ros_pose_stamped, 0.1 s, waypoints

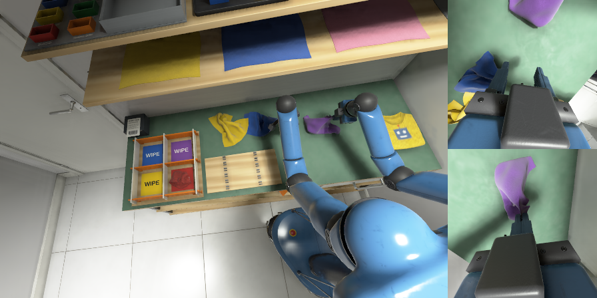R 575 -51 140, 30 0 -95, 95 -9 30, 3. L 577 167 130, 8 -27 -96, -96 -29 0, 56. Base. Camera 112 444 1044, 39 6 -92, -11 -99 -11
right_pose: {position: {x: 0.5750, y: -0.0510, z: 0.1405}, orientation: {x: 0.730, y: 0.667, z: 0.112, w: 0.102}}
right_gripper: {position: 0.0030}
left_pose: {position: {x: 0.5768, y: 0.1673, z: 0.1295}, orientation: {x: 0.794, y: -0.592, z: 0.115, w: 0.085}}
left_gripper: {position: 0.0556}
base: {forward: 0.0000, left: 0.0000, turn_left: 0.000}

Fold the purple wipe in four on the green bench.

right_pose: {position: {x: 0.5354, y: -0.0434, z: 0.1386}, orientation: {x: 0.728, y: 0.665, z: 0.125, w: 0.113}}
right_gripper: {position: 0.0000}
left_pose: {position: {x: 0.5769, y: 0.1643, z: 0.1296}, orientation: {x: 0.804, y: -0.578, z: 0.116, w: 0.083}}
left_gripper: {position: 0.0656}
